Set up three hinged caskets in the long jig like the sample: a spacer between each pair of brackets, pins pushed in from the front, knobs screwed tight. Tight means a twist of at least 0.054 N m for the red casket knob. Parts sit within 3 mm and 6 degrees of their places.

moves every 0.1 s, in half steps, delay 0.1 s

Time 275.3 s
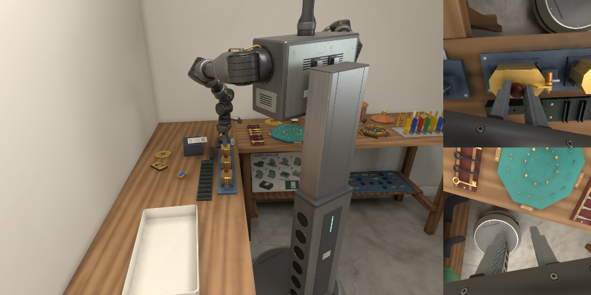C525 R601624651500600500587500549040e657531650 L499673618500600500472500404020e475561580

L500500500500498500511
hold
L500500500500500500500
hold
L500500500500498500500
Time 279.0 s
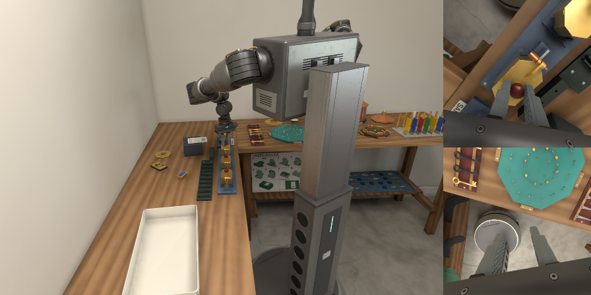C525 R601624651500600500587500549040e657531650 L499673618500600500412500452021e470583570

L500498500500538500500
L500500500500582500500
L500500500500616500500e497470512
L500500500500626500500
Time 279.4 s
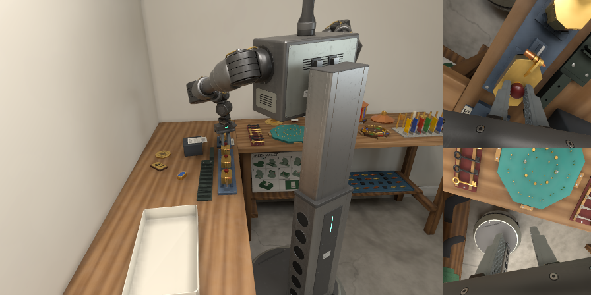C525 R601624651500600500587500549040e657531650 L499673618500600500404500473021e470582570

L500500500500628500500
L500500500500628500500
L500500500500628500500e502466515
L500500500500628500500
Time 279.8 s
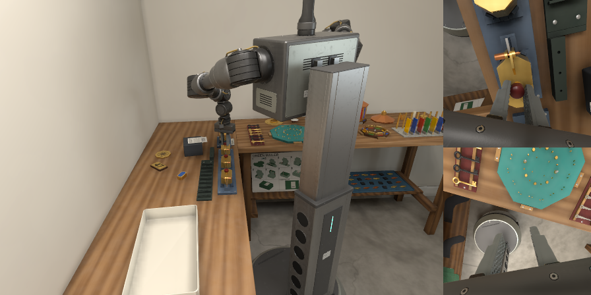C525 R601624651500600500587500549040e657531650 L499674618500600500414500552021e470576573

L500500500499628502500
L500500500499628502500
L500500500499628502500e512464518
L500500500500628500500
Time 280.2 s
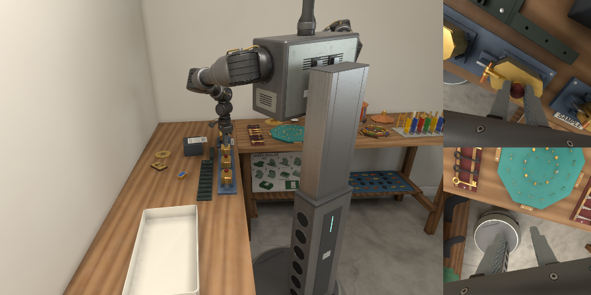C525 R601624651500600500587500549040e657531650 L499674618500600500480500598021e471570576

L500500500500628500500
L501500498500626500500
L500500500500628500500e510486511
L500500500499628502500e502498501
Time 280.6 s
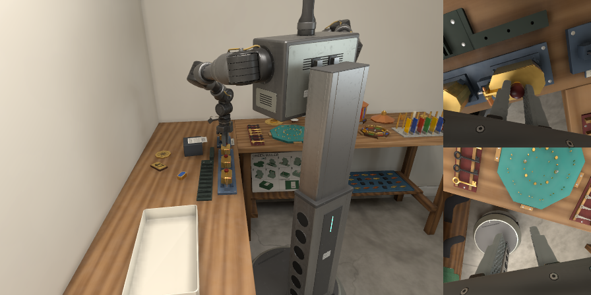C525 R601624651500600500587500549040e657531650 L499674618500600501559500581021e473564579

L500500500499628502500e502502501
L500500500500628500500e500502500
L500500500500628500500e501500502
L500500500500626500500e500500500
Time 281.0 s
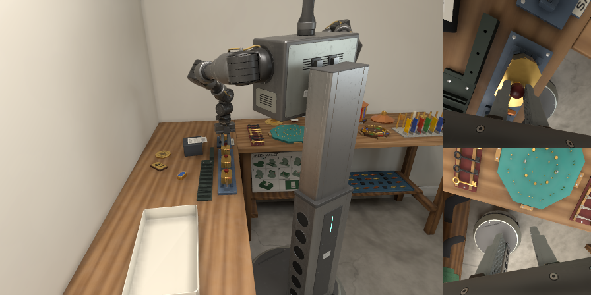C525 R601624651500600500587500549040e657531650 L499674618500600500599500511021e474563579

L498500499500626500500e498504499
L498502499500628500500e500502500
L498502499500626500500e500502500
L498500499499628502500e502500501
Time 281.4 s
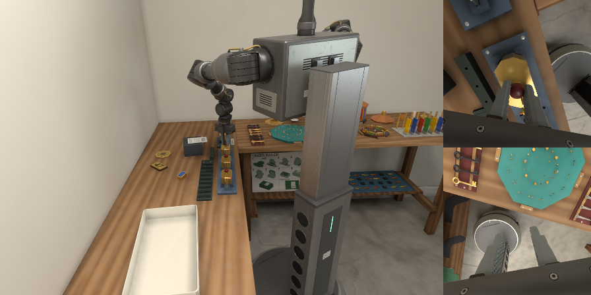C525 R601624651500600500587500549040e657531650 L499674618500600500582500443021e474564579

L498500499499628502500e502498501
L498502499500630500500e503494503
L500502500500628500500
L500502500500624500500
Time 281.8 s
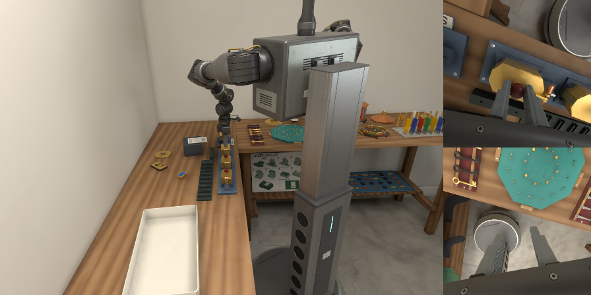C525 R601624651500600500587500549040e657531650 L499674618500600500513500401021e474563579

L500502500500590500500
L500500500500546500500
hold
hold
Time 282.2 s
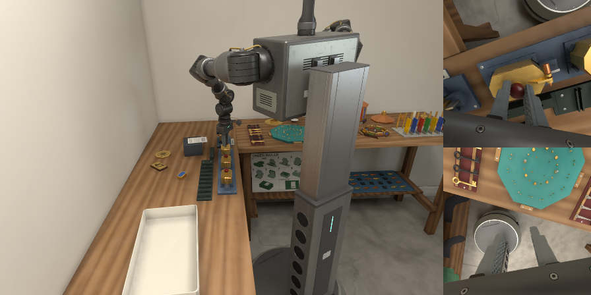C525 R601624651500600500587500549040e657531650 L499674618500600500446500416021e477559581

hold
L500500500500500500510
hold
hold
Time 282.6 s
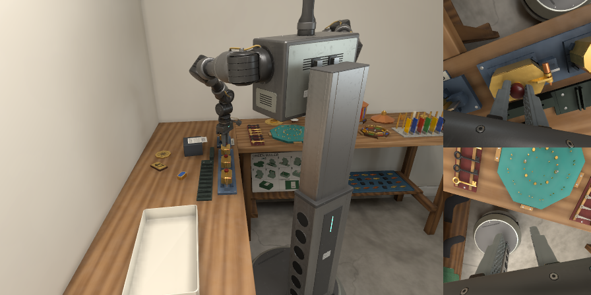C525 R601624651500600500587500549040e657531650 L499674618500600500445500416024e477559581

hold
L500500500502482501500
L500500500502438501500
L500500500500396500500
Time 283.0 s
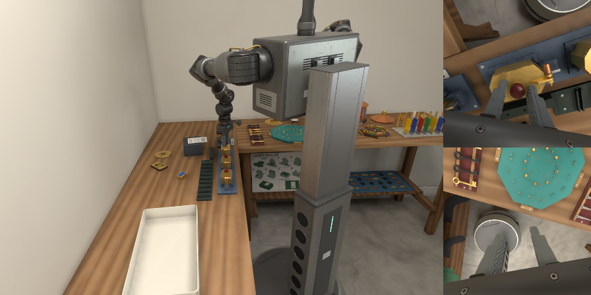C525 R601624651500600500587500549040e657531650 L499674618500600500447500415031e477559581

L498500499500372500500
L498500499500366500500
L501500498500368500500
L500500500500368500500
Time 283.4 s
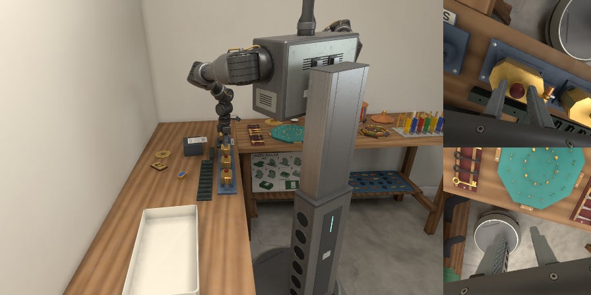C525 R601624651500600500587500549040e657531650 L499674618500600500518500402031e473565578

L501500498500368500500
L500500500502366501500
L500500500502368501500
L500500500500368500500
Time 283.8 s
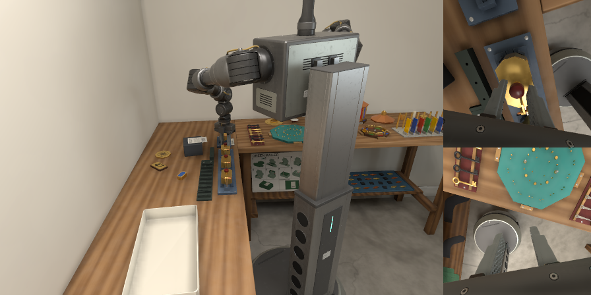C525 R601624651500600500587500549040e657531650 L499674618499600500591501459031e471572575

L501500498501368498500
L500500500500366500500
L501500498500366500500
L500500500500368500500
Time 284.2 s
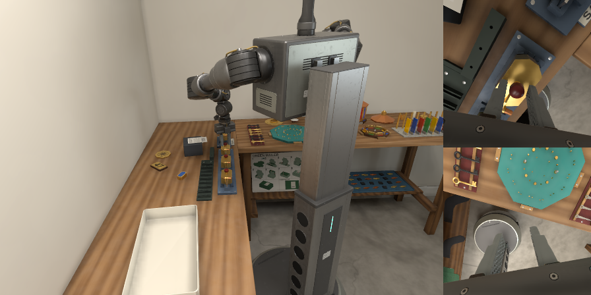C525 R601624651500600500587500549040e657531650 L499674618500600500590500543031e470578572

L500500500500368500500e500516492
L500500500500368500500e500500500
L500500500500368500500e499494502
L500500500500368500500e500500500
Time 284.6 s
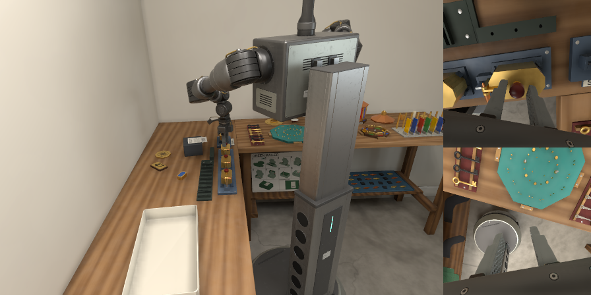C525 R601624651500600500587500549040e657531650 L499674618500600500537500593031e470582570

L501500498500366500500e501504498
L501500498500368500500e500502500
L500500500500366500500e502500501
L500500500500366500500e501496502
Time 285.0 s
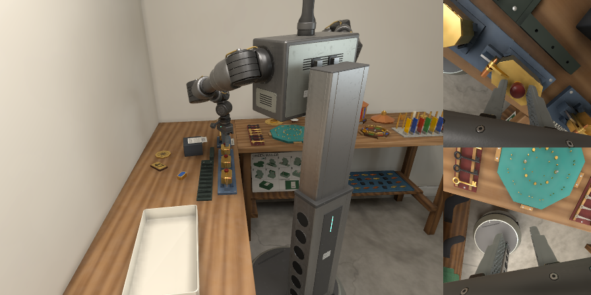C525 R601624651500600500587500549040e657531650 L499674618500600500444500583031e470582570

L500498500500366500500e501502498
L500500500500368500500e499502498
L500500500500366500500e499500498
L500500500500378500500
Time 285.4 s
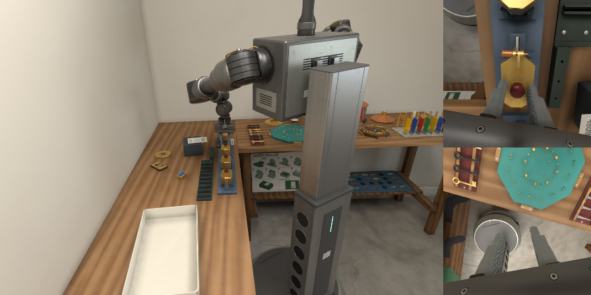C525 R601624651500600500587500549040e657531650 L499674618500600500401500511031e470582570

L500498500500410500500e499504496
L501500498500444500486
hold
L500500500500492500500
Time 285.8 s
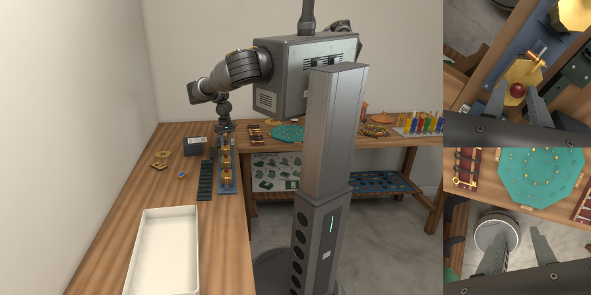C525 R601624651500600500587500549040e657531650 L499674618500600500409500458031e471583570

hold
hold
hold
L500500500500516500500
L500500500500560500500
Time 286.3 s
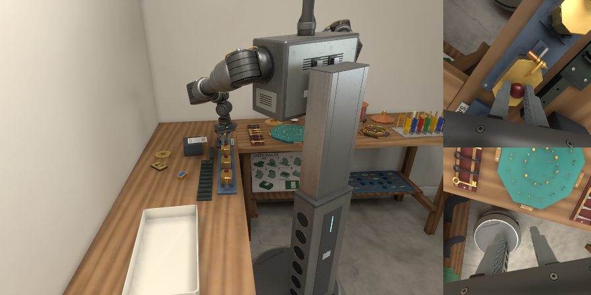C525 R601624651500600500587500549040e657531650 L499674618500600500410500457021e471583570

L500500500500600500500
L500502500500624500500e497470512
L500502500500628500500
L500502500500628500500
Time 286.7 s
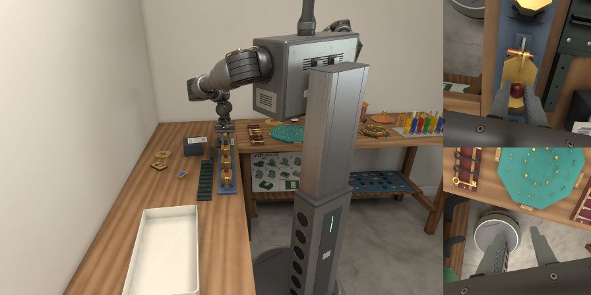C525 R601623651500600500587500549040e657531650 L499674618500600500402500518021e470580571

L500502500500626500500
L501502498500626500500e502464515
L501502498499628502500
L501502498499628502500
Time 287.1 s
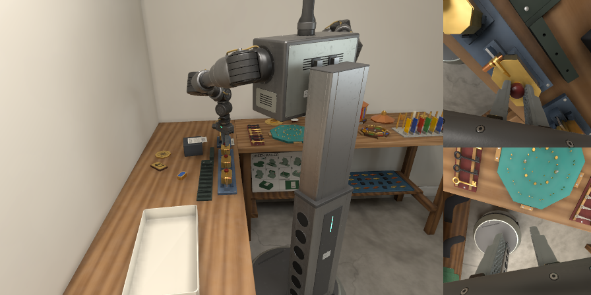C525 R601624651500600500587500549040e657531650 L499674618500600500447500585021e470574574

L500502500499628502500
L500502500500626500500
L500502500500628500500
L500502500500628500500
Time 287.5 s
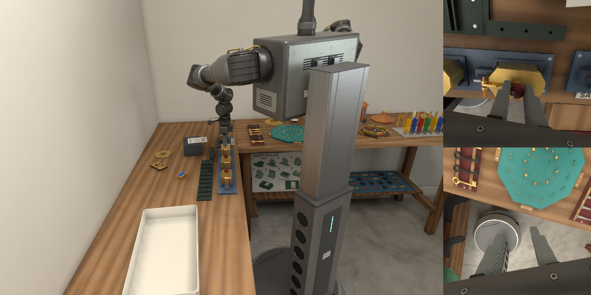C525 R601624651500600500587500549040e657531650 L499674618500600500527500596021e472568577

L500502500500628500500e513478514
L501502498499626502500e507490506
L501502498499628502500e502500501
L501502498500626500500e500504500
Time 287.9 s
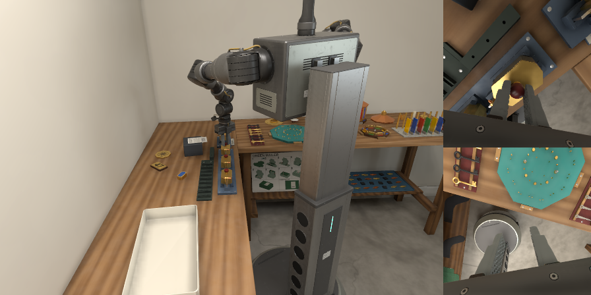C525 R601624651500600500587500549040e657531650 L499674618499600501589500546021e474563579

L498502499498628499500e502500501
L498502499500628500500e501502502
L498502499499628502500e499504498
L498502499499626502500e499506498
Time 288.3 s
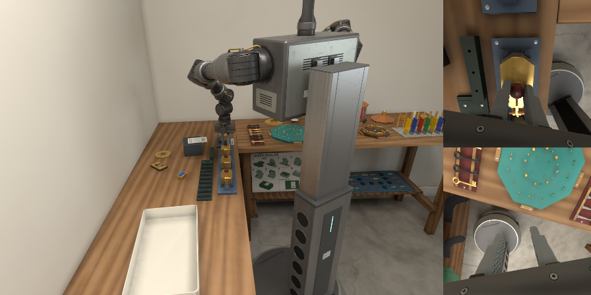C525 R601624651500600500587500549040e657531650 L499674618500600500594500465021e474563579

L498502499499626502500e502504501
L498502499500628500500e500500500
L498502499500628500500e500500500
L498502499500628500500e500500500
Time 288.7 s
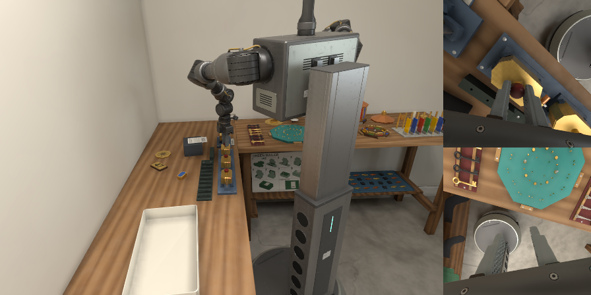C525 R601624651500600500587500549040e657531650 L499674618500600500538500407021e474564579

L498502499499628502500
L498502499499628502500
L498502499500610500500
L498502499500568500500
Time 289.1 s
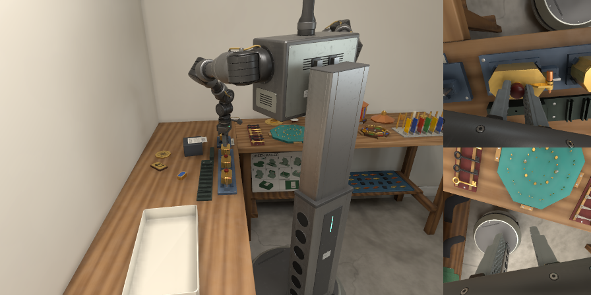C525 R601624651500600500587500549040e657531650 L499674618500600500458500409021e475561580

hold
hold
hold
L498500499500500500500
hold
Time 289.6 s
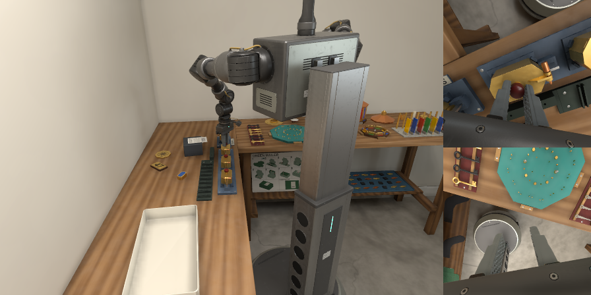C525 R601624651500600500587500549040e657531650 L499674618500600500440500420021e477559581

hold
L500500500
L500500500500498500510
hold
L500500500500500500500
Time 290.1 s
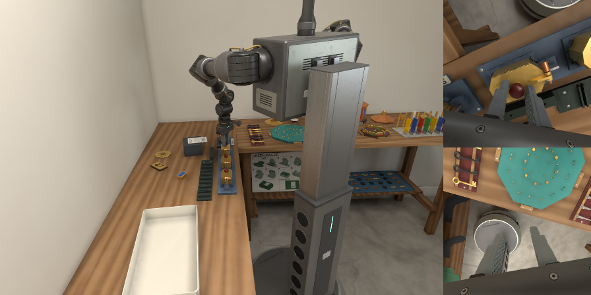C525 R601624651500600500587500549040e657531650 L499674618500600500440500420031e477559581

hold
L500500500500488500500
L500500500500446500500
L500500500500400500500
L500500500500374500500
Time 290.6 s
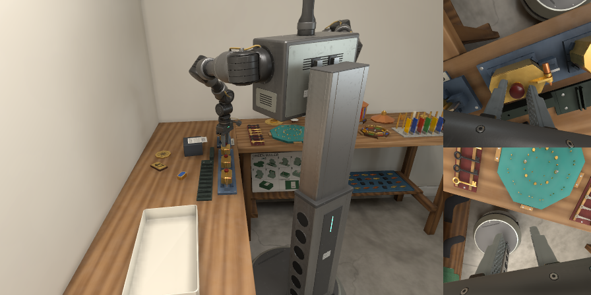C525 R601624651500600500587500549040e657531650 L499674618500600500444500417031e476560581

L500500500500366500500
L500500500500366500500
L498500499500364500500
L500500500500366500500
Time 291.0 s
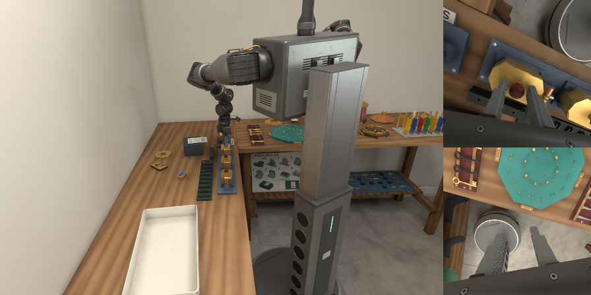C525 R601624651500600500587500549040e657531650 L499674618500600500520500402031e473566578

L500500500502366501500
L500500500502364501500
L500502500500364500500
L500500500500366500500
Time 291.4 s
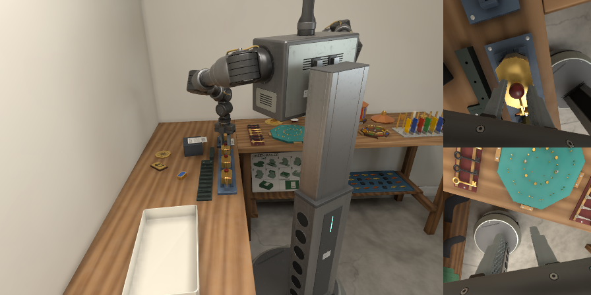C525 R601624651500600500587500549040e657531650 L499674618500600500588500453031e471573574

L500500500500374500500
L501500498500402500500
L501502498500436500486
L500500500500468500500
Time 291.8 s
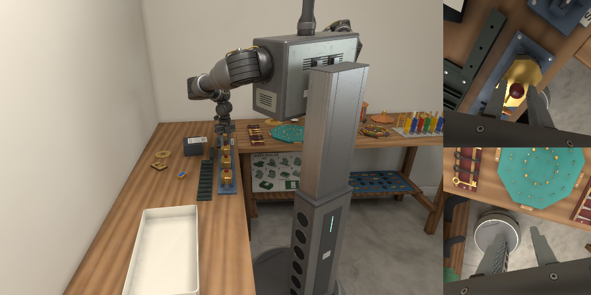C525 R601624651500600500587500549040e657531650 L499674618500600500594500535031e470579572

hold
hold
L500500500500512500500
L500500500500550500500
